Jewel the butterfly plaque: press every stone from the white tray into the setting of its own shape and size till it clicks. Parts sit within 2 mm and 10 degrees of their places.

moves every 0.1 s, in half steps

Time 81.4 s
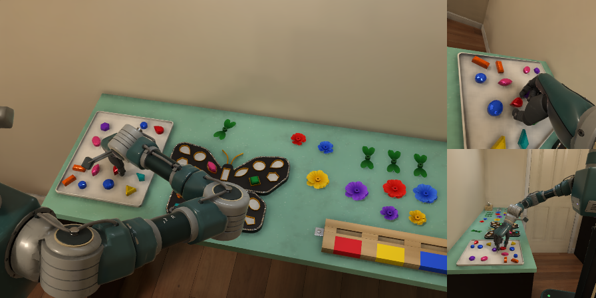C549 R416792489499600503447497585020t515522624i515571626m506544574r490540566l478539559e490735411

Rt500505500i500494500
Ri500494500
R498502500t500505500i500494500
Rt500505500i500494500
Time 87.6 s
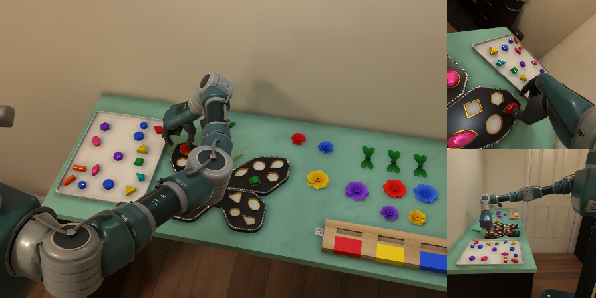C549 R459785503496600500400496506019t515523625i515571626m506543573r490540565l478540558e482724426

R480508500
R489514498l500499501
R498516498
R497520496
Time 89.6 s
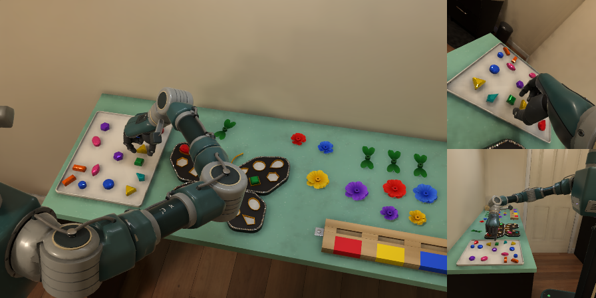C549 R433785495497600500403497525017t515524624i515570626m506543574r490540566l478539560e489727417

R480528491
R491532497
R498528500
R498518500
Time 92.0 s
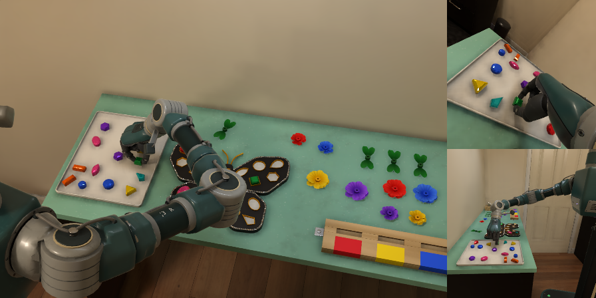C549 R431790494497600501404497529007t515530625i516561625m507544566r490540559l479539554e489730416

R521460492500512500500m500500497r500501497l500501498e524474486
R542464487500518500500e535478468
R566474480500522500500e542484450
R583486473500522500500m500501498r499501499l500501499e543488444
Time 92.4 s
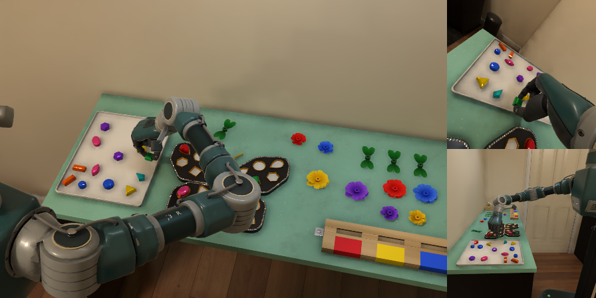C549 R442783491497600502409497542007t515530625i516561625m507544564r490541557l478540552e496725410

R593492472500522500500e540492438
R597496473500522500500e536492437
R591502474500522500500i501489497r500502499l500501499e530492440
R583508475500522500500e524494449
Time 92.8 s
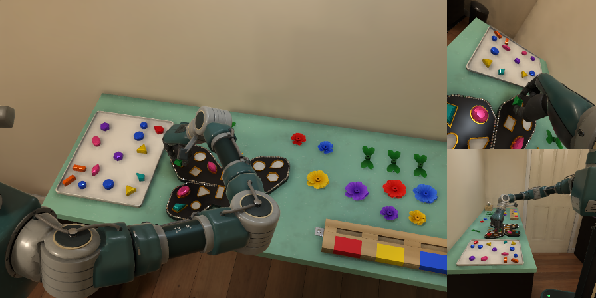C549 R463783485497600502417496556008t515531625i515562625m507545563r490543556l478542551e504723396

R562510481500520498500
R540512487500518498500
R517516493
R504516497
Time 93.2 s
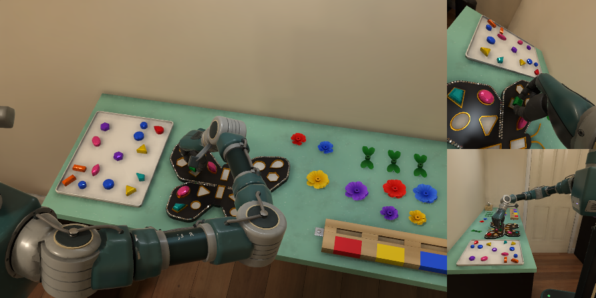C549 R470786483498600502423497564007t515531625i515562626m507545563r490543555l478542551e506723390

R498512500
R498508500
hold
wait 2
R498502498
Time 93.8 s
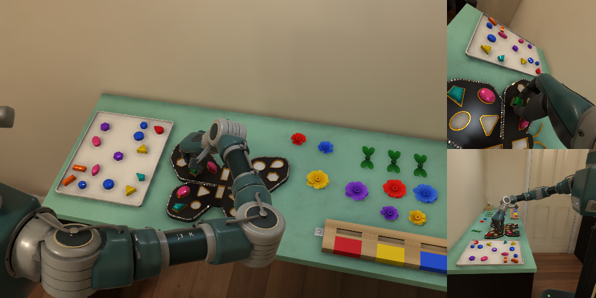C549 R471788483498600502423497564007t515531625i515562626m507545563r490543555l478542551e506724390

R498506498
R498508498
R496508499
R496506499
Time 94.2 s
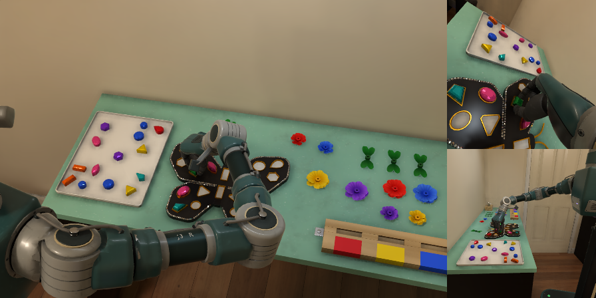C549 R471789483498600502423497564007t515531625i515562626m507545563r490543555l478542551e506725390

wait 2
R498502498t501506498i501494498
R498500498t500501500i500500501
Rt500499500i500501500
Rt500498500i500501500
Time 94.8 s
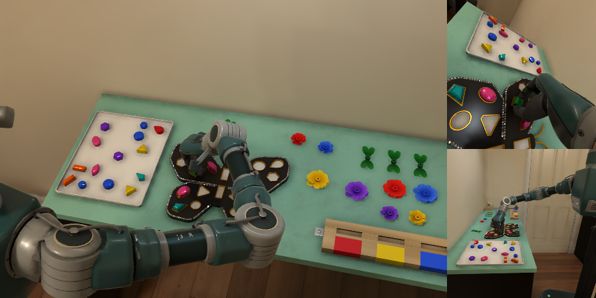C549 R471789483498600502423497564009t515530625i515564626m507545563r490543555l478542551e506725390

R498498498t500498500i500502499
R498496498t500497500i500503500
R498486498t500496500i500505500m500499504r500498504l501498503
R496478501i500503500l500499503
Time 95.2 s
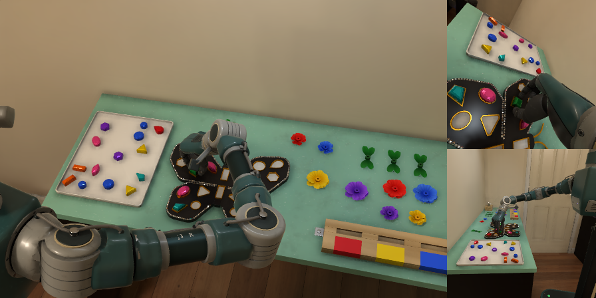C549 R470788483498600502423497564015t515525625i515568626m507544565r490542558l478541552e506725390

R489478506t500499500m500498507r500498507l500499503
R484482513m500500506r500500504l501497503
R479490518m500500502r500500504l501498504
R477498518m500500502
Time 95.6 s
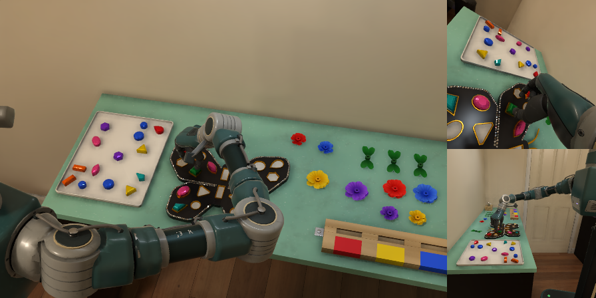C549 R467785486498600502423497564016t515525625i515569626m507543570r490541564l479538557e505724392

R482508511m500500502r500500502
R492514503l501500502
R498516498m500500502r500499501
R497522496m499500502r500499501
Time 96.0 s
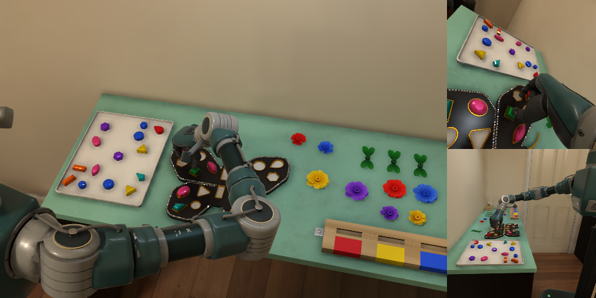C549 R466786487498600503423497564015t516525625i515569626m507543573r490541565l479538559e504724394

R498524498m499501502
R498526498
hold
Rt498501500
hold
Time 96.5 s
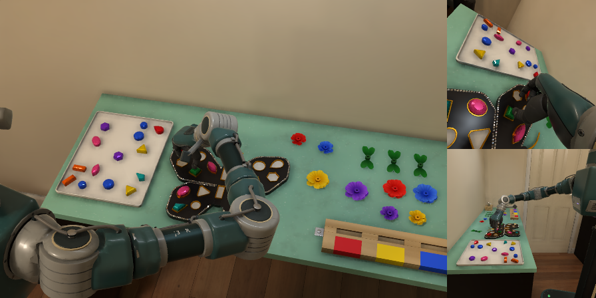C549 R466786487499600502423498564016t516525624i515569626m506544574r490540566l479539559e504725395

hold
R497508494t498496500i500504500
R495492497t497495500e505494493
R479482508t498494500e501490506
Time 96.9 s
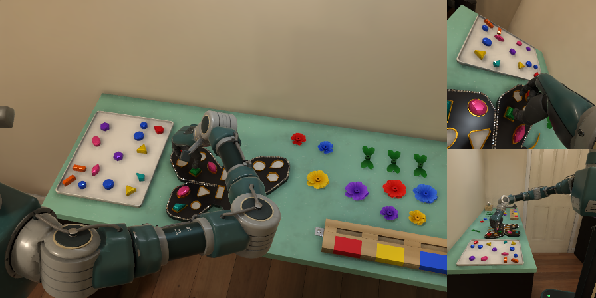C549 R466786488499600502423498564021t514522624i516572626m506544574r490540566l479539559e504724395

R460476517502502502500t500497500e495490519
R438482527t501500500
R425490535
R416496543500502500500
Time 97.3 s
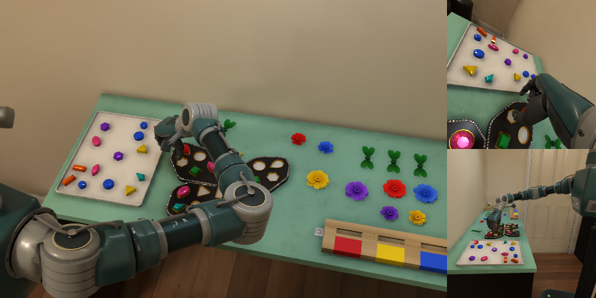C549 R452783494498600502424497565023t514520624i516573626m506544574r490540566l479539559e501723402

R414500543
R418504541500502500500e461502558
R427506537e462502551
R444512528502502500500e468508538
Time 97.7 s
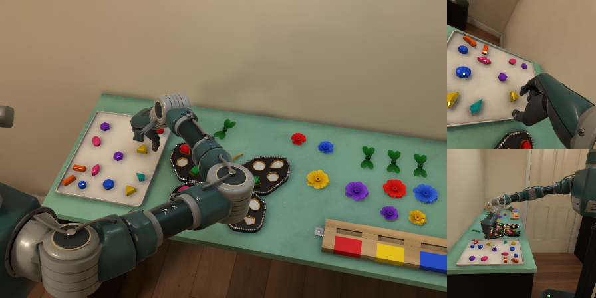C549 R436784503498600502425497566023t514521624i516573626m506544574r490540566l479539559e493724414

R462520517e476514523
R481528507e484516511
R492534501
R498530498
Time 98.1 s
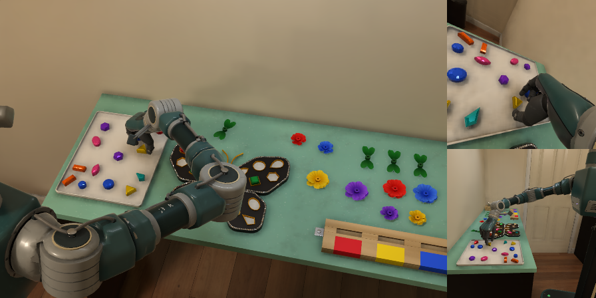C549 R433790505498600502425497566023t514521624i516573626m506544574r490540566l479539559e489727418

R498518500
R498508500
R498502498500500500500
hold
Rt501500500
Rt501503500i500496499
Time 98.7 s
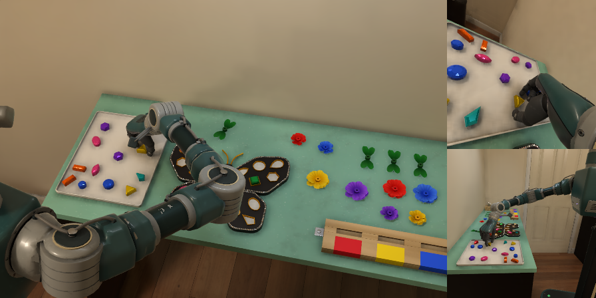C549 R433792505498600502425497566022t515521624i516573626m506544574r490540566l479539559e489728417

Rt500505500i499494499
Ri499495500
Rt500504500i500496500
Rt500504500i500496500
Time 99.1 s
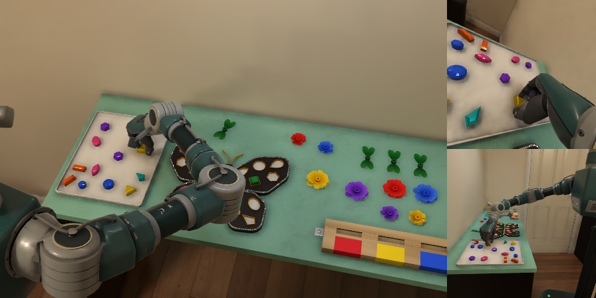C549 R433792505498600502425497566015t515526624i515567625m506544574r490540566l479539559e489728417

Rt500504500i500495500
Rt501500500i500499500
Rt501504499i501496499m500500499l500501500
Rt501509498i501491497m500500497r500500497l500501498
Rt500511497i501489497
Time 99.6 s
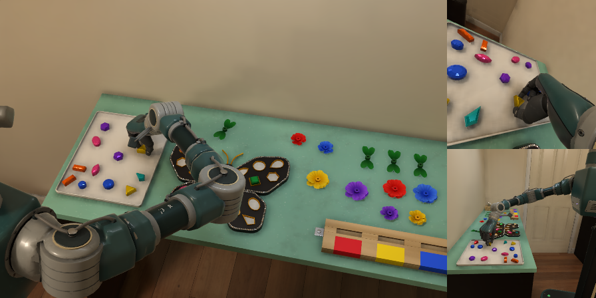C549 R433792505498600502425497566012t515527624i515564625m506544572r490540564l479539558e489728418

Ri501490497m500500497r500500497l501500497
Rt501512497m500500497r500500497
Ri502490497m500500497l500500498
Rm500500497r500500497l500500498
